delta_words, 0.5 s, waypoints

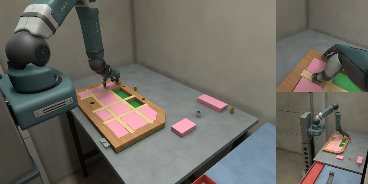R -183 479 1008, -28 88 37, 81 1 59, 43, tips 15 7 124, 15 87 124, 7 44 67. Base. Camera 524, -2 48 88, 100 5 0

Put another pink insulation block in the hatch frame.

R right 24 up 24 near 10 open 4t500497500i500503501m500500507 B500500500
